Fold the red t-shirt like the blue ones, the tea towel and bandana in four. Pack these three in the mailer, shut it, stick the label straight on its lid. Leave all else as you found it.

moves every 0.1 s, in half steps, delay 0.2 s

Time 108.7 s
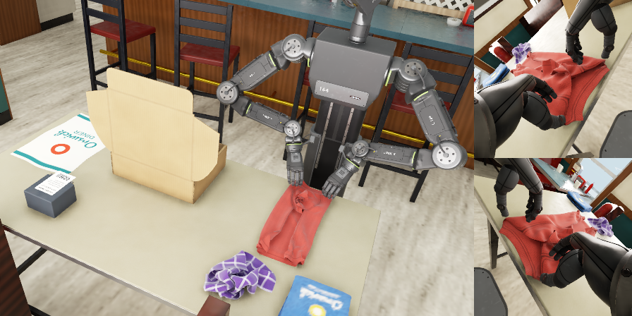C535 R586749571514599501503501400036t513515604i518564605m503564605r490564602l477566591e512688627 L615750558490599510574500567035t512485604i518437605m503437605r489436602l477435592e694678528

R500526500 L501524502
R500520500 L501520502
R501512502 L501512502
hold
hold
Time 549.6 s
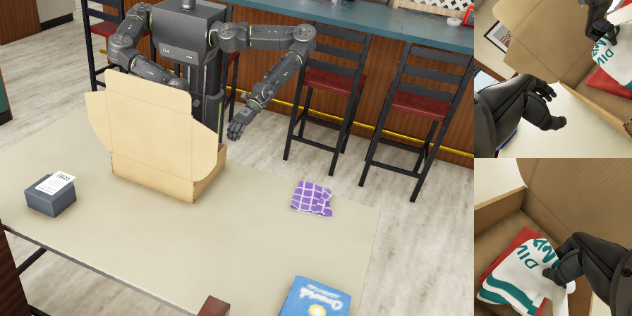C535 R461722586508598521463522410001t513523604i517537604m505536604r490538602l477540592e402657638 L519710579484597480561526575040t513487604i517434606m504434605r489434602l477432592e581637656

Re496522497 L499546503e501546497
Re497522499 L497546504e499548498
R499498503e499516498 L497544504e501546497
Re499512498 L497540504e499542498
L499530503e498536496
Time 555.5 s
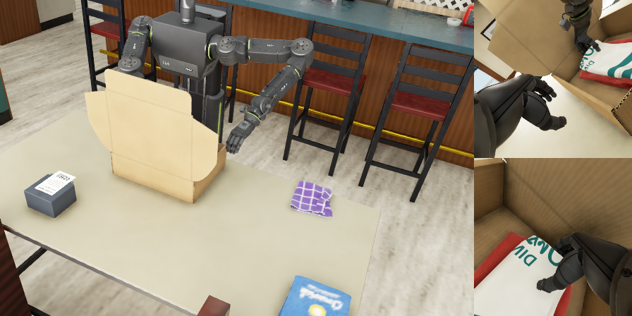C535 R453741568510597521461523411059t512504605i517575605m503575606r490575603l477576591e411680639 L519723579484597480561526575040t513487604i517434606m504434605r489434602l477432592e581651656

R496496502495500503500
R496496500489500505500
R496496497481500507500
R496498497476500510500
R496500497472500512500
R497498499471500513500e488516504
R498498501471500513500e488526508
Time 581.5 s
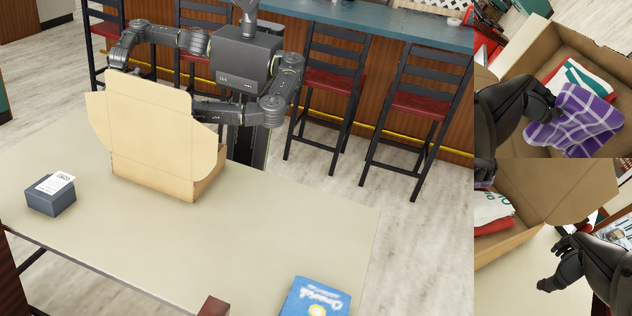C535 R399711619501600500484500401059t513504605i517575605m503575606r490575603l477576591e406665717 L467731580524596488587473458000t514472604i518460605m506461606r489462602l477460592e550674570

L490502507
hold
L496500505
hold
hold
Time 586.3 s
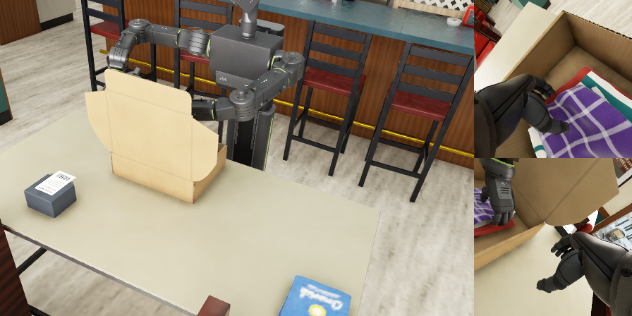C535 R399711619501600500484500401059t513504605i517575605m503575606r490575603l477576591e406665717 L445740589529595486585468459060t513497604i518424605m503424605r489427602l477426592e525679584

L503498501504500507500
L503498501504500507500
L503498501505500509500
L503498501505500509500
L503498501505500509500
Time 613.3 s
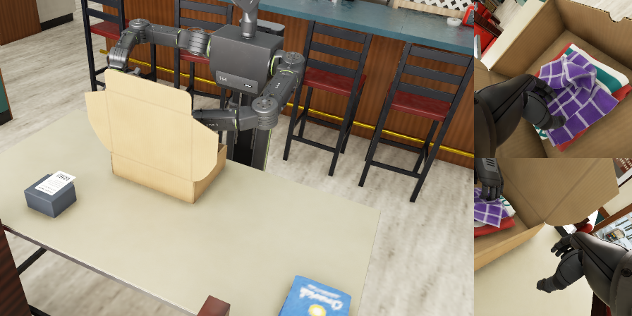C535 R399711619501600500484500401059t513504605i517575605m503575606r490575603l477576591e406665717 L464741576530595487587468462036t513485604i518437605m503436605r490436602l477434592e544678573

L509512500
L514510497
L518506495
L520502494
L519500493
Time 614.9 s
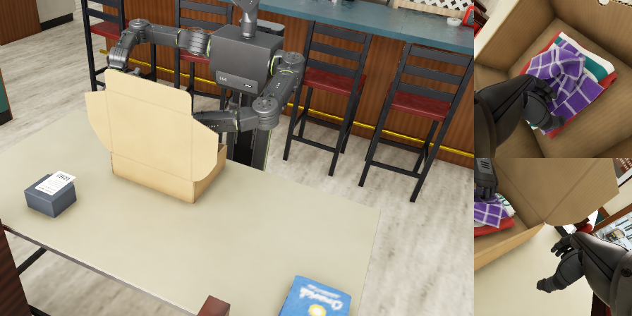C535 R399712619501600500484500401059t513504605i517575605m503575606r490575603l477576591e406665717 L470744573537591484583459463036t513485604i518437605m503436605r490436602l477434592e545678573

L504498500495508503500
L507498501493512504500e503492496
L509496500491518505500
L511496499488520506500
L513494498488522506500
L513496498488524508500
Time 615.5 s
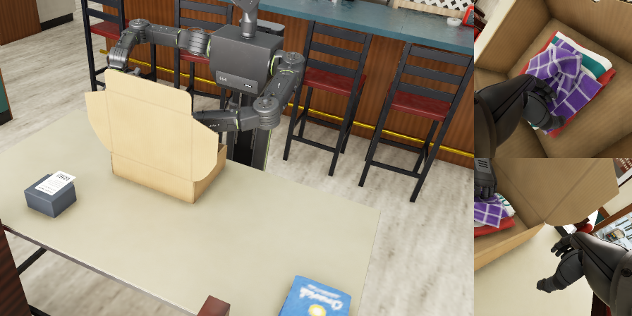C535 R399712619501600500484500401059t513504605i517575605m503575606r490575603l477576591e406665717 L471744573535591478582459460036t513485604i518437605m503436605r490436602l477434592e546677572

L513496498490524507500
L512496496490524507500
L512494496490522507500
L512494496491520505500
L512494496493516504500
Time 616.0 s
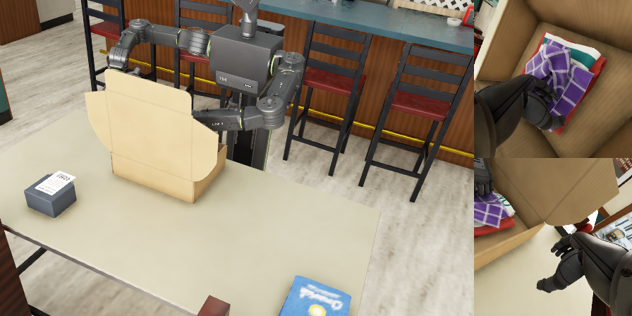C535 R399711619501600500484500401059t513504605i517575605m503575606r490575603l477576591e406665717 L472743572525590465576460449036t513485604i518437605m503436605r490436602l477434592e551676570

L508496498495512503500
hold
hold
hold
hold
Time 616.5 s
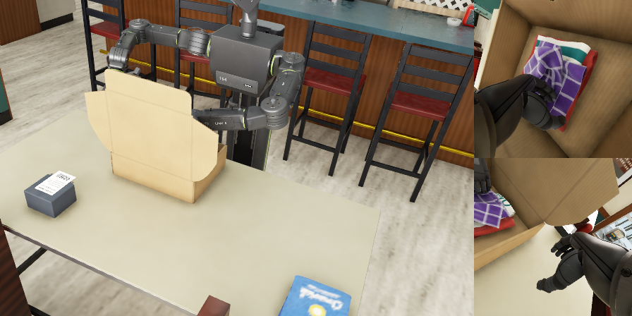C535 R399711619501600500484500401059t513504605i517575605m503575606r490575603l477576591e406665717 L474742571519589459572459444036t513485604i518437605m503436605r490436602l477434592e552675570

hold
L503496501
L504492500503498501500
L504484500507498501500
L504476498510496502500
L496474502510492497500
L488474506508486494500
L480480513508484489500
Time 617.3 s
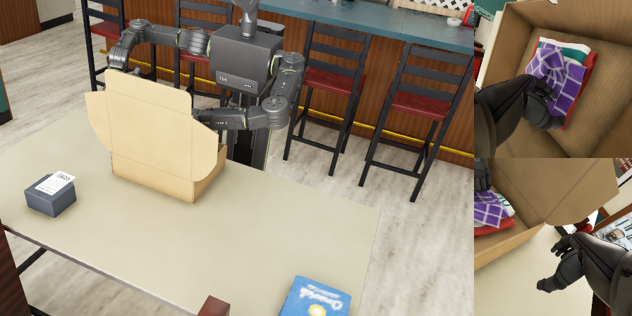C535 R399711619501600500484500401059t513504605i517575605m503575606r490575603l477576591e406665717 L474740571519591462573461444036t513485604i518437605m503436605r490436602l477434592e553675569

L474486515508482489500
L475494517508482489500
L477500516511480490500
L480508517512482492500e463506516
L483512515511484495500e467506515
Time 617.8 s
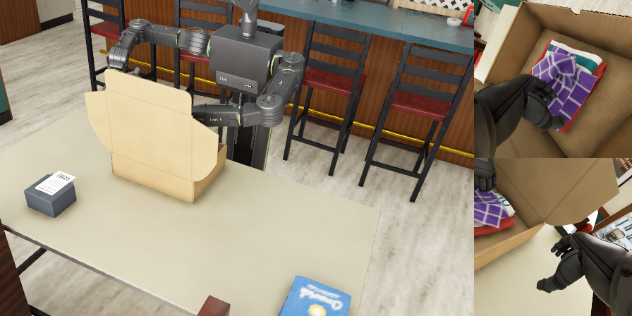C535 R398712619501600500484500401059t513504605i517575605m503575606r490575603l477576591e406665717 L470737573529591470576459450036t513485604i518437605m503436605r490436602l477434592e546674572

L488512513507488496500
L493508508505492497500
hold
hold
L503500501
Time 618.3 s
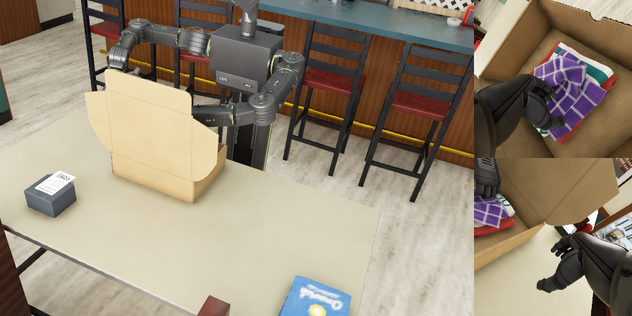C535 R399712619501600500484500401059t513504605i517575605m503575606r490575603l477576591e406665717 L467739576535591479579459454036t513485604i518437605m503436605r490436602l477434592e541675573

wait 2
Lm500504501r499504501l499508500
Lm500508497r499509498
Lm500508497l500508500
Lm500508497r500508498l500508499
Lm501508496r501508497l500508499
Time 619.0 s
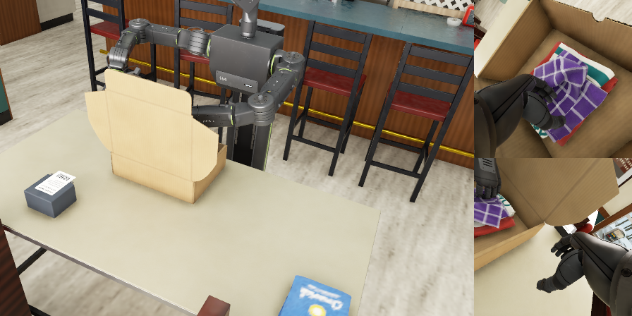C535 R399712619501600500484500401059t512504605i517575605m503575606r490575603l477576591e406665717 L466739576535591480579459454035t513485604i518437605m503439605r489439602l476440592e541675574

Lm501508496r501508497l501508499
Lm500508496r501508497l502507498
Lm500507496r501507496l503507498
Lm500507495r501507496l503506498
Lm500507495r501507496l503506497
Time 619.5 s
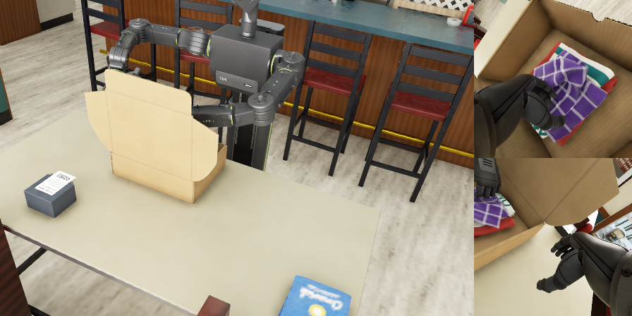C535 R399711619501600500484500401059t513504605i517575605m503575606r490575603l477576591e406665717 L466739576535591480579459455028t513485604i518437605m504453598r490453597l478452590e541675574

Lm500506495r501507496l502506497
Lm500506495r501506495l502506497
Lm500506494r501506495l502506496
Lm500506494r500506495l502506496
Lm500505494r500506495l502506496
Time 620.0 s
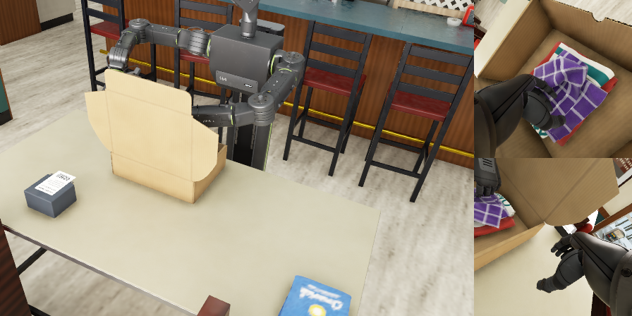C535 R399711619501600500484500401059t513504605i517575605m503575606r490575603l477576591e406665717 L466739576535591480579459454023t513485604i518437605m504462591r491463591l481461587e541675574

L504500503500498500500m500505494r501505494l503505496
L503504505501494502500m500505494r501505494l503505495
L504506507502490504500m500504494r501505494l503505495
L505510511503486505500m500504493r501504494l503504495
L507512514503484505500m500504493r500504494l503504495
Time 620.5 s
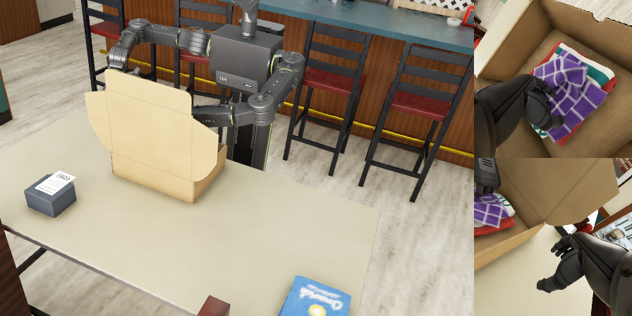C535 R399712619501600500484500401059t513504605i517575605m503575606r490575603l477576591e406665717 L466740576536591481580459456019t513485604i518437605m504471581r492472582l483470580e541675574

L508514516504482507500m500503493r500504494l503504495
L511514517501480506500m501503493r500504494l503503495
L511512517501478506500r500503494l503502496
L512512519501478506500m500501495r500503494l503501497
L514508518502480504500m500500497r500502495l503500497
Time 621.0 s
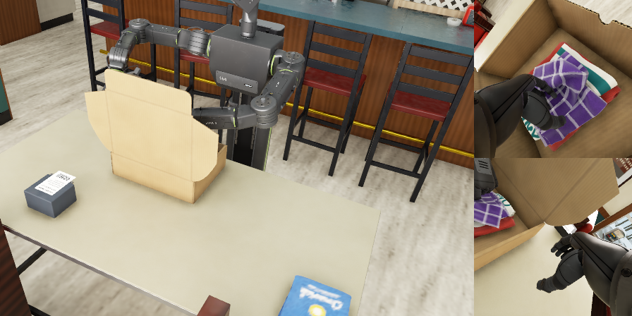C535 R399711619501600500484500401059t513504605i517575605m503575606r490575603l477576591e406665717 L467742579534593486586463464017t513485604i518437605m504476572r493478574l484476573e544677573

L519506515r500501496
L521502510501492502500m500499498r500500497l502500498
L523500506m500499498r500500497l502500498
L524498499m500499498r500500497l502500498
L523498497m500499498l502499498
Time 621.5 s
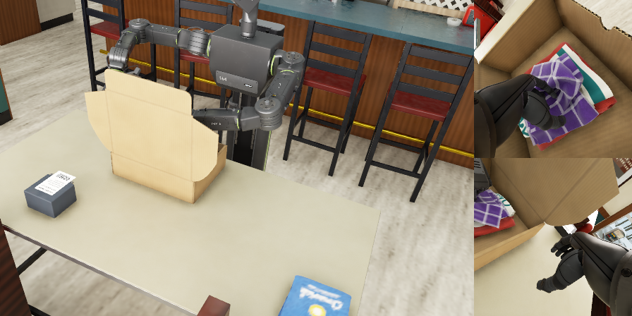C535 R399712619501600500484500401059t513504605i517575605m503575606r490575603l477576591e406665717 L470744582533594490590466474016t513485604i518437605m505476566r493480567l485478569e549678571

L520496494m500499498r500499497l502499498
L514498497m500499498l502499498
L510498497m500499498r500499498l502500497
L506498499m500498498r499499498
Lr499499498l502500497
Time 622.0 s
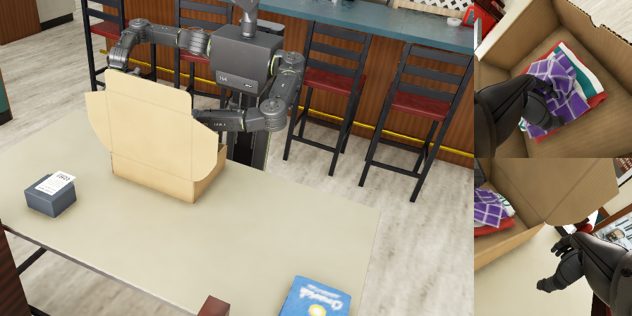C535 R399711619501600500484500401059t513504605i517575605m503575606r490575603l477576591e406665717 L474744581533594491591466475017t513485604i518437605m505474563r494479563l485477565e552678570

Lm500498498r499499498
Lm500499498r500499498l502499498
Lm500499497r500499498l502499498
Lm500499498r500499498l502499498
Lm500498498r499499498l501499498
L504498503r499499498l501499498
L508498503m500498498r499499498l501499498
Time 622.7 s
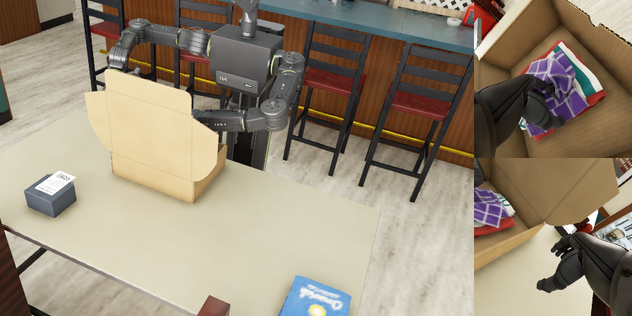C535 R399711619501600500484500401059t512504605i517575605m503575606r490575603l477576591e406665717 L474744581533594491590466475019t513485604i518437605m505471558r493477558l485477560e552678570

L512496505m500498498r500499498l501499497
L516494505499502498500r500498498
L520492503499504498500m500498498l501499497
L521492503500508496500r499498498l501499497
L522492500499512494500m500498498e504486495
L523492497499512494500r499498498l501499497
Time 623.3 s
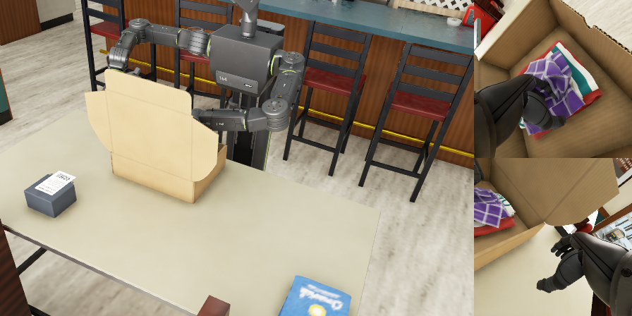C535 R399711619501600500484500401059t513504605i517575605m503575606r490575603l477576591e406665717 L476743582533594490590465474020t513485604i518437605m505468555r493474555l485475557e554677569

L524494494
L524494494r500498498l501499497
L521496494
L518496495r500498498l501499498
L513498495l500499498
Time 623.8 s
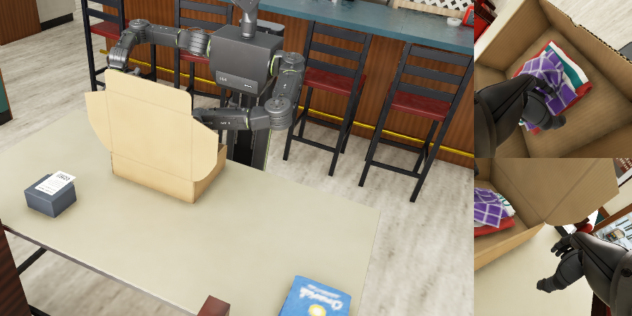C535 R398712619501600500484500401059t513504605i517575605m503575606r490575603l477576591e406665717 L480742581535593487587462469021t513485604i518437605m505466553r492472552l484474554e556675569

L510498497r499498499
Lr499498499l500499498
Ll501499498
Lr500499499l501499498
Ll500498498
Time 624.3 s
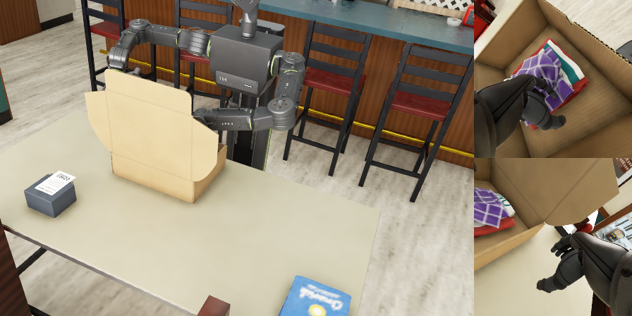C535 R399711619501600500484500401059t513504605i517575605m503575606r490575603l477576591e406665717 L482742580535593487587462469021t513485604i518437605m505466553r492469550l483473551e558675568

hold
Lt500499500i500501500m500502510r500503510l501500508
L503496501499498503500m499488541r499491540l499490533
L501492502499494503500m499472550r497469551l493467542
L498482501501486506500
L496472500503478510500m499480514r499474517l496475512
L496466500503470514500m500491503r500490503l499490501
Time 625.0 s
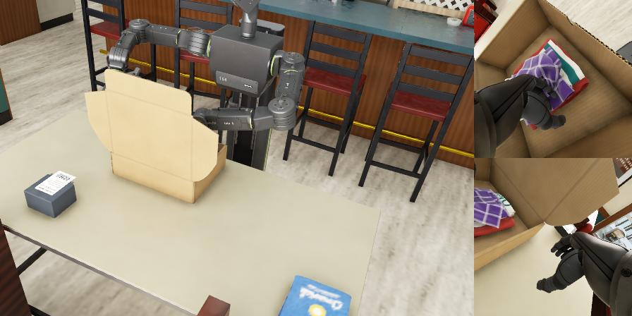C535 R399712619501600500484500401059t513504605i517575605m503575606r490575603l477576591e406665717 L482741580535593488588463470027t513485604i518437605m504453598r491455594l480455587e559675568

L494464501504464516500l500494500
L493468504502460517500
L491474505501460515500
L491482505500460513500
L491486505497458513500e506496499
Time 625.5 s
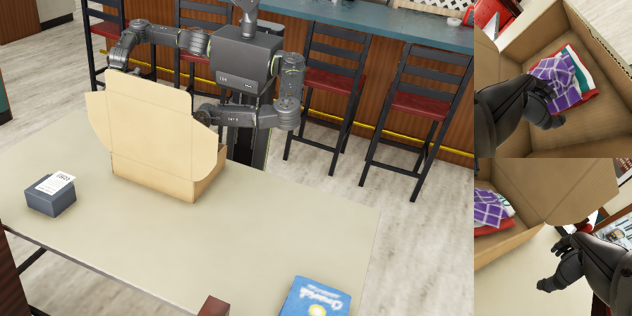C535 R399711619501600500484500401059t513504605i517575605m503575606r490575603l477576591e406665717 L480735580528596496596472490034t513484604i518437605m504437605r490438602l477435592e563673567

L490490507497458513500e506498499
L490490507497458513500
L491492509497458513500
L491492509497458513500
L491494509496458513500
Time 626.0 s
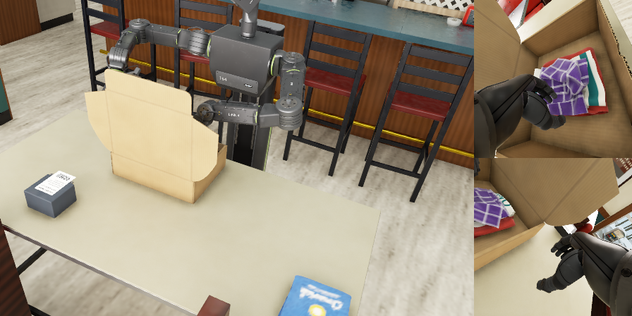C535 R399712619501600500484500401059t513504605i517575605m503575606r490575603l477576591e406665717 L478733581519598502596481518034t513484604i518437605m504437605r490438602l477435592e564673567

L491494509496458513500
L491496509496458513500
L490498507496458511500
L490500507496458509500e475502504
L491500509495456507500e463486503
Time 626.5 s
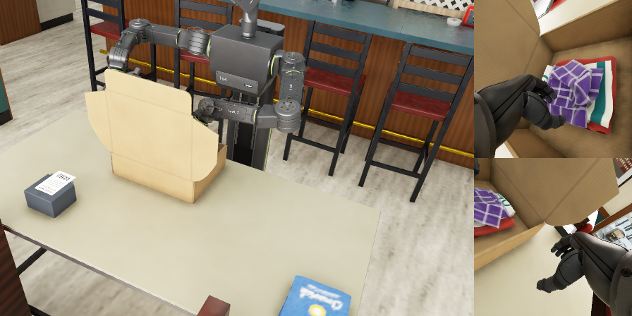C535 R399711619501600500484500401059t513504605i517575605m503575606r490575603l477576591e406665717 L475732583510599504588489546034t513484604i518437605m504437605r490438602l477435592e564676568

L493502508495456507500e461476502
L493502508494456505500e457476504
L493506508494456505500e454476506
L493506508494458505500e448474508
L495508507494460505500e451474509
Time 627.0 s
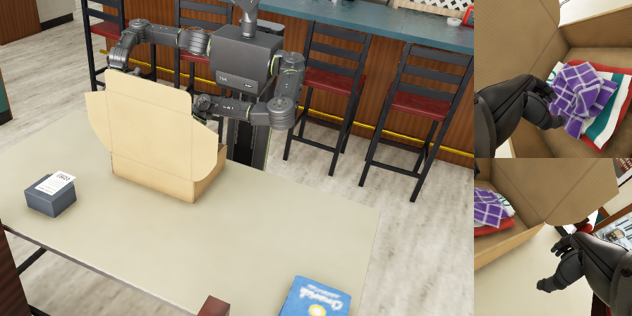C535 R399711619501600500484500401059t513504605i517575605m503575606r490575603l477576591e406665717 L473733585503600503569496572034t513484604i518437605m504437605r490438602l477435592e556674568

L496506505496464505500e454476510
L497506504496472502500e460476509
L497504504496480502500
Le480488506
hold
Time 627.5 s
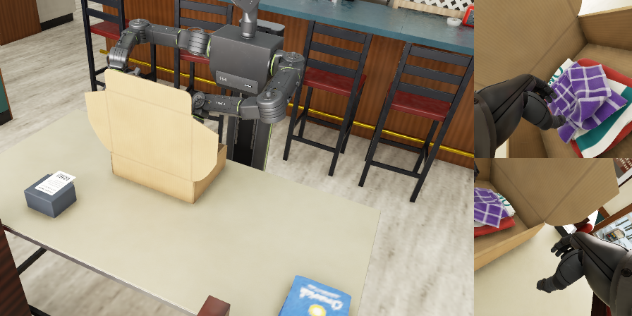C535 R399712619501600500484500401059t513504605i517575605m503575606r490575603l477576591e406665717 L471734585501600501551499586034t513484604i518437605m504437605r490438602l477435592e549670570

hold
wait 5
L502500504
hold
hold
L503498501
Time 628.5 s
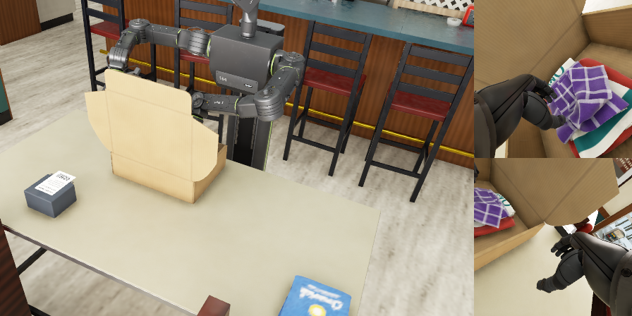C535 R399711619501600500484500401059t513504605i517575605m503575606r490575603l477576591e406665717 L471734586500600500548500587034t513484604i518437605m504437605r490438602l477435592e546668571

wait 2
Lm500504501r499504501l499507500
Lm500508497r498508498l500508500
Lm500508497r499508498l500508500
Lm500508497r500508498l500508499
Lm500508496r501508497l500508499
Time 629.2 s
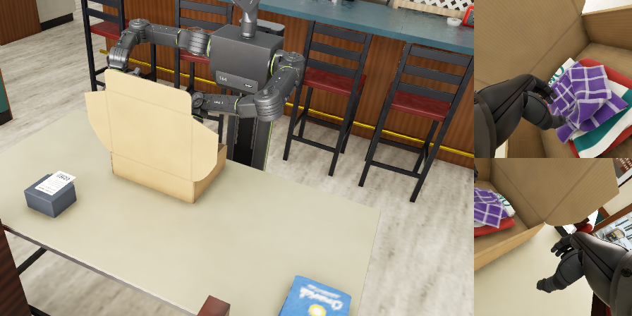C535 R399711619501600500484500401059t513504605i517575605m503575606r490575603l477576591e406665717 L471734586500600500548500587032t513484604i518437605m504443604r489443601l476441592e546668571

Lm500508496r501508497l501507499
Lm500508496r501508497l502507498
Lm501507495r501507496l503506498
Lm501507495r501507496l503506498
Lm500507495r501507496l503506497
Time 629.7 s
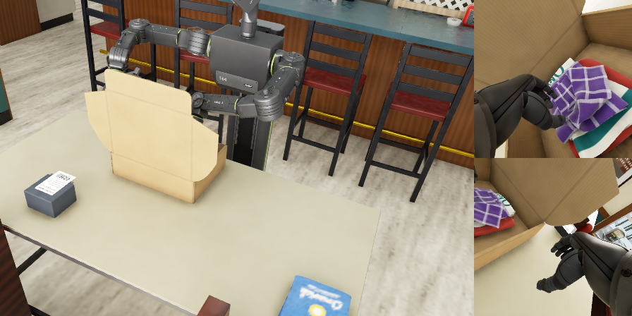C535 R399711619501600500484500401059t513504605i517575605m503575606r490575603l477576591e406665717 L471734586500600500548500587025t513484604i518437605m504455598r490456596l478453589e546668571

Lm500506495r501507495l502506497
Lm500506494r501506495l502506497
Lm501506494r501506495l502506496
Lm501505494r501506495l502506496
Lm500505494r501506495l502505496
